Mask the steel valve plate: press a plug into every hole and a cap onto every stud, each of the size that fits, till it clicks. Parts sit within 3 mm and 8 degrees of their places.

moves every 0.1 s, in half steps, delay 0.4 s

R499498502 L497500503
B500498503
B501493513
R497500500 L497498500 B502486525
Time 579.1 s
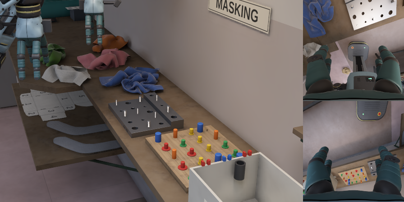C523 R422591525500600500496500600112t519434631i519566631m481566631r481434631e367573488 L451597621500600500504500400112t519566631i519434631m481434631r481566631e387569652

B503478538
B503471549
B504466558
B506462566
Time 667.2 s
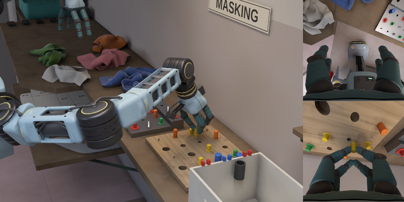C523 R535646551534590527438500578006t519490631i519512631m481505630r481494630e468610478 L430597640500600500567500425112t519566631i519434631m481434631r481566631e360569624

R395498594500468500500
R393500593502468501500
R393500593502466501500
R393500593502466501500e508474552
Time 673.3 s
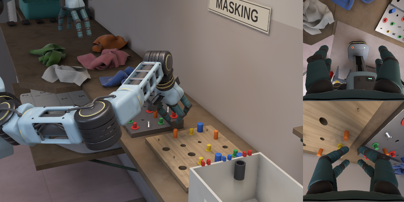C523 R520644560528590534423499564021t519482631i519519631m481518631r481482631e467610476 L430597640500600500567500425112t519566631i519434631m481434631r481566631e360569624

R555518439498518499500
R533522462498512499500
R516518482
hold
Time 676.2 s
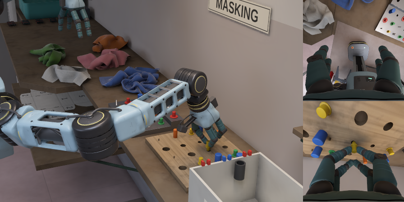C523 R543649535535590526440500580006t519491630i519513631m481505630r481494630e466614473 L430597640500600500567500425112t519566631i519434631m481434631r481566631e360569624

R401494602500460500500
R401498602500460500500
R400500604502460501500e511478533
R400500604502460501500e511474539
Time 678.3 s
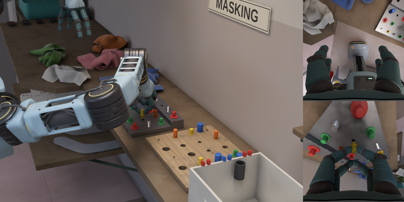C523 R493649589510590543403500524006t519491630i519513631m481505630r481494630e472605490 L430597640500600500567500425112t519566631i519434631m481434631r481566631e360569624

R497518500t500524486
R499528502i500463474
R499538502
R499532502
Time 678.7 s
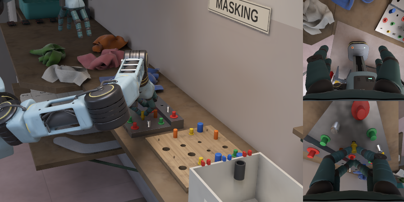C523 R493651589510590543403500524005t519491630i519512630m481504630r481495630e472605490 L430597640500600500567500425112t519566631i519434631m481434631r481566631e360569624

R499526502
R499510502
R500494500t500525485i500465476
R500490500
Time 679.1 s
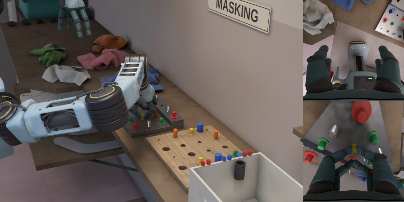C523 R493654589510590543403500524004t518491630i519512630m481504630r481495630e472606490 L429596640500600500567500425112t519566631i519434631m481434631r481566631e360569624

Re497490500
hold
hold
hold
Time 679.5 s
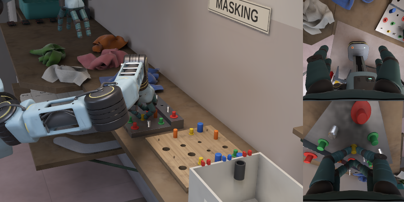C523 R493654589510590542403500524005t518491630i519511630m481504630r481495630e472606491 L429597640500600500567500425112t519566631i519434631m481434631r481566631e360569624

hold
R497496500t500513494i500479490m500482489r500518489
R497500500t499500500i500499500m500499500r500499500
R497498500t500498500i500502500m500502500r500498500
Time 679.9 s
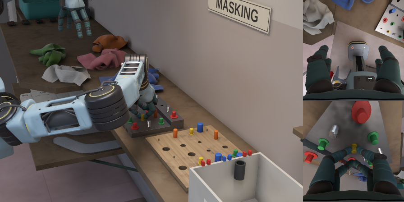C523 R493654589510590543403499524005t518491630i519512630m481504630r481495630e472605490 L430597640500600500567500425112t519566631i519434631m481434631r481566631e360569624

R497494500t500496500i500504500m500504500r500496500
R500476497t500493500i500507500m500510500r500492500
R504458490t500492501i500507500m500510501r500491501
R520450462t500495501i500503500m500509501r500492501
R536454431498502499500i500499500
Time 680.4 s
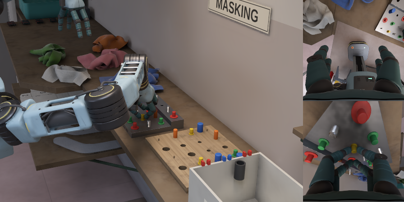C523 R493653589510590543403500524011t518488630i519515631m481507630r481492630e472605490 L430597640500600500567500425112t519566631i519434631m481434631r481566631e360569624

R554466401500504500500i500498500m500503500
R564480386
R569492377500504500500m500501500r500499500
R572498374498504499500
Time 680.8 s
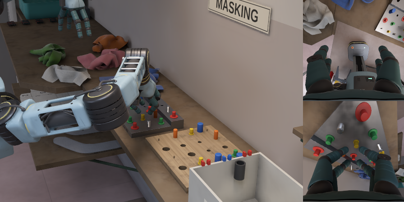C523 R495647585510590543403500524023t518481631i519520631m481516631r481484631e471605489 L429597641500600500567500425112t519566631i519434631m481434631r481566631e360569624

R570500373498506499500
R570500373
R570500373497506500500
R570500373
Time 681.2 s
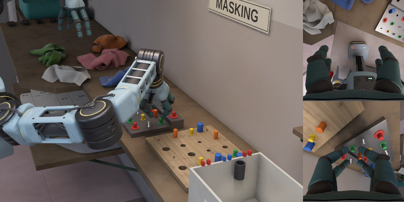C523 R507644565511589543403499526021t518481631i519518631m481518631r481482631e467612474 L430597640500600500567500425112t519566631i519434631m481434631r481566631e360569624

R570500373497506500500
R569502375
R565506382498504499500
R558512394498504499500
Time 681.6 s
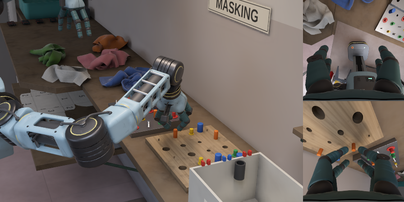C523 R518644547512590543404499528021t518481631i519518631m481518631r481482631e464616468 L430597640500600500567500425112t519566631i519434631m481434631r481566631e360569624

R541520422498504499500
R525524450
R511520475
hold
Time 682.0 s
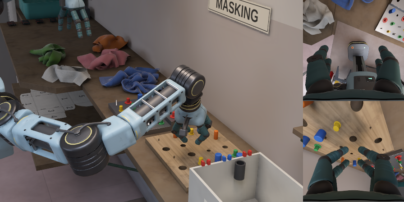C523 R529645527513590542405499530021t518481631i519518631m481518631r481482631e461619464 L430597640500600500567500425112t519566631i519434631m481434631r481566631e360569624

hold
hold
hold
R499512502t500505500i500496500m500495500r500505500
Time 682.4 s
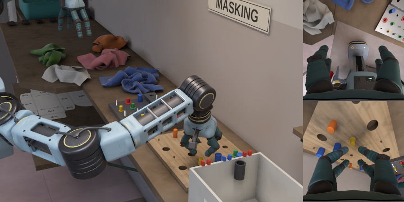C523 R534648518513590542405500531021t518481631i519518631m481518631r481482631e460621463 L430597640500600500567500425112t519566631i519434631m481434631r481566631e360569624

R500524500
R498526499t500505500i500496500
R498520499t500505500i500496500m500495500r500505500
R497510500t500505500i500496500m500495500r500505500
Rt500506500i500496500m500495500
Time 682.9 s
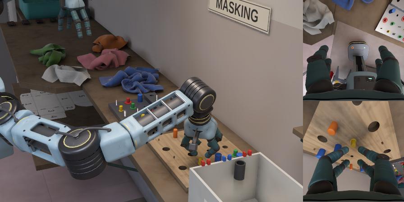C523 R534650518514590542405500532017t518483631i519517631m481516631r481484631e460621463 L430597640500600500567500425112t519566631i519434631m481434631r481566631e360569624

Rt500500499i500501500m500495500r500505500
R497500500m500495500r500505500
Rm500495500r500505500
Rt500504500i500495499m500498499r500502499
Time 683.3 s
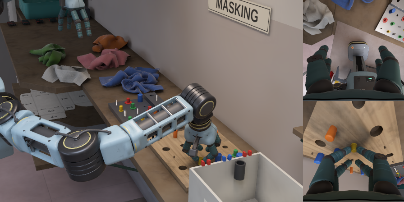C523 R535653518514590542405500532009t518489632i519514631m481510631r481490631e460621463 L430597640500600500567500425112t519566631i519434631m481434631r481566631e360569624

Rt500508498i500489496m500492496r500508496
Rt500511496i500483493m500486492r500513492
Rt500511495i500482492m500486492r500514492
Rm500486492
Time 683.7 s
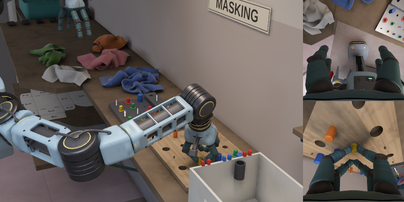C523 R535653518514590542405500532010t518489631i519515631m481507632r481493631e460622462 L430597640500600500567500425112t519566631i519434631m481434631r481566631e360569624

R497486500r500514493
R497468500
R495442512
R489420531500502500500
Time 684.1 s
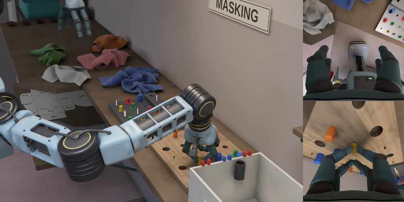C523 R534653518514590542405500532006t518491631i519513631m481505630r481494630e460622462 L430597640500600500567500425112t519566631i519434631m481434631r481566631e360569624

R481418558500506500500
R472432590500508500500
R467454614500510500500
R464476627500510500500
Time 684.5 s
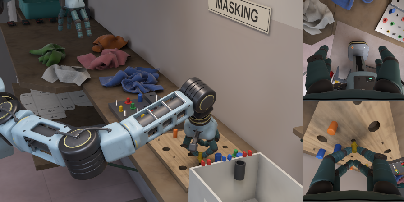C523 R534648519514590542405500532006t518491631i519513631m481505630r481494630e460621463 L430597640500600500567500425112t519566631i519434631m481434631r481566631e360569624

R463490634500510500500
R460496635501510498500e525468551
R460498635501510498500
R460498635503512500500
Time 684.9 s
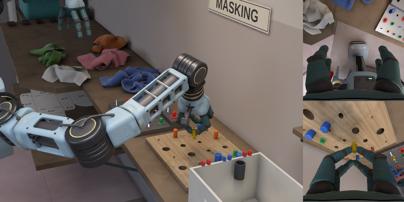C523 R530637536516590540407500537006t518491631i519513631m481505630r481494630e465615470 L430597640500600500567500425112t519566631i519434631m481434631r481566631e360569624

R461498636503512500500
R461500636502510501500
R461498636501510498500
R461500636501510498500
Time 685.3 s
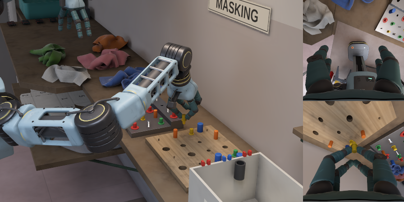C523 R524637558519590539410500543006t518491631i519513631m481505630r481494630e469610479 L430597640500600500567500425112t519566631i519434631m481434631r481566631e360569624

R461500636501512498500e510468604
R460504635502512501500e504470612
R462512629503510500500
R467526614501508498500
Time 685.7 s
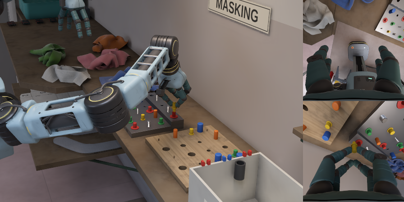C523 R518637581521590538412500548006t518491631i519513631m481505630r481494630e473605493 L430597640500600500567500425112t519566631i519434631m481434631r481566631e360569624

R475538587501506498500
R484542552
R492534525
R496520507
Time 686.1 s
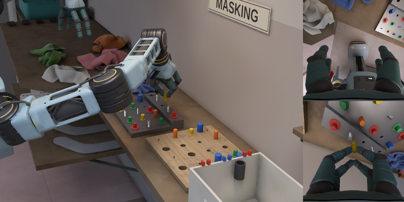C523 R513638600523590537415500553006t518491631i519513631m481505630r481494630e473601507 L430597640500600500567500425112t519566631i519434631m481434631r481566631e360569624

hold
hold
hold
hold
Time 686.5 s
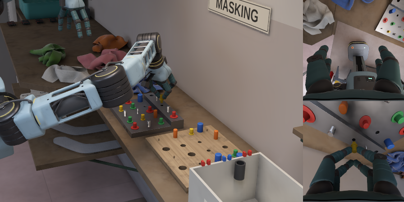C523 R510645609524590536416500555006t518491631i519513631m481505630r481494630e473602516 L430597640500600500567500425112t519566631i519434631m481434631r481566631e360569624

R498504499t500517491i500473486m500477486r500523486
R500508497t500525485i500462475m500467475r500533475
R500512497500502500500i500462474m500466474r500534474
R500514497
R498516499
R498518499
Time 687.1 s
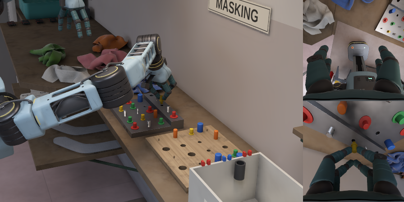C523 R510645609524590537416500555006t518491630i519513631m481505630r481495630e473603516 L429597640500600500567500425112t519566631i519434631m481434631r481566631e360569624

R500528500
R502536501
R499534502
R500528503
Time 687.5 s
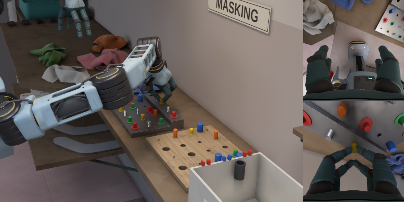C523 R511648609524590537417500555005t518492630i519513631m481504630r481495630e473603516 L430597640500600500567500425112t519566631i519434631m481434631r481566631e360569624

R502512501
R500494500
R500492500
R498492499
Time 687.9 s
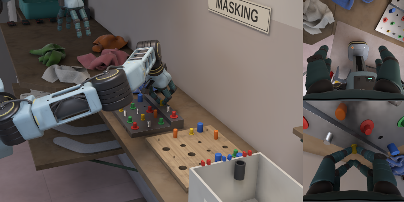C523 R511650609525590537417500555004t517492630i519512631m481504630r481495630e474605516 L429596640500600500567500425112t519566631i519434631m481434631r481566631e360569624

hold
hold
hold
hold
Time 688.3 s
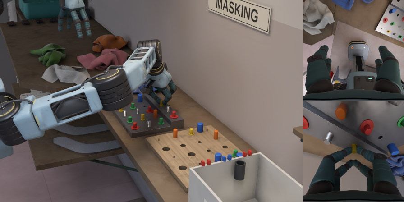C523 R511650609524590536417500555005t518491630i519512630m481504630r481495630e473604516 L430597641500600500567500425112t519566631i519434631m481434631r481566631e360569624

R498498499t500513494i500479490m500481489r500519489
R498500499t499500500i500499500m500501500r500501500
Rt500498500i500502500m500502500r500498500
R497496500t500496500i500504500m500504500r500496500
R498480499t501489500i500510499m500512500r500488500
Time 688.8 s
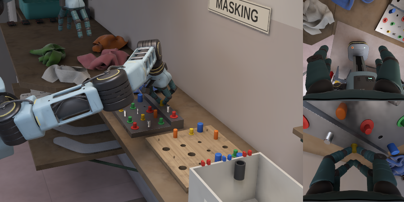C523 R511649609524590537417500555005t518491630i519513631m481505630r481495630e474604516 L430597640500600500567500425112t519566631i519434631m481434631r481566631e360569624

R504462493t501488500i500512499m500513500r500487500
R520454467500506500500t500492501i500506500m500512501r500489501
R540458439500510500500i500501500r500493500
R556472414500514500500i500498500
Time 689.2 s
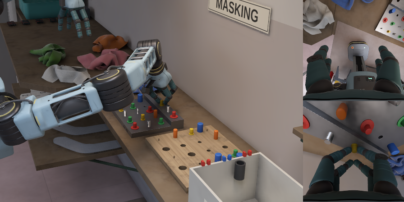C523 R511649609524590537417500555012t518488630i519516631m481508630r481492630e474604516 L429597640500600500567500425112t519566631i519434631m481434631r481566631e360569624

R565484400500518500500i500498500r500498500
R571492394498520499500e500504439
R572496393498520499500e499506443
R572498393498518499500e498508448
